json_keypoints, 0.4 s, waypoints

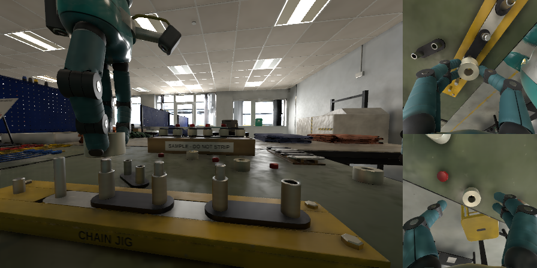R 336 -315 46, 1 0 -100, 92 38 0, 87, tips 0 -53 146, 12 51 147, -12 51 147. L 336 111 92, 2 1 -100, -94 -35 -2, 30, tips 0 23 145, 12 -23 146, -12 -24 147. Base. Camera 184 2 101, 100 3 -5, 3 -100 0
{"right": {"points": [334.9, -314.1, 165.6, 286.2, -335.1, 45.5, 385.0, -294.2, 45.8], "thumb": [0.0, -52.6, 145.6], "index": [11.5, 51.3, 146.7], "middle": [-11.5, 51.3, 146.9]}, "left": {"points": [334.6, 110.4, 212.1, 313.2, 102.5, 91.7, 359.6, 119.8, 92.6], "thumb": [0.0, 23.0, 145.2], "index": [11.5, -23.5, 146.1], "middle": [-11.5, -23.7, 146.6]}, "base": [0.0, 0.0, 0.000]}

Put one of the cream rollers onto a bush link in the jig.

{"right": {"points": [336.0, -312.3, 153.7, 299.7, -328.1, 33.6, 373.6, -297.5, 33.9], "thumb": [0.0, -40.4, 145.7], "index": [11.5, 33.6, 146.8], "middle": [-11.5, 34.8, 146.9]}, "left": {"points": [334.6, 110.4, 205.5, 320.1, 105.0, 85.2, 352.9, 117.2, 85.8], "thumb": [0.0, 10.3, 141.2], "index": [11.5, -15.2, 143.3], "middle": [-11.5, -13.3, 143.7]}}
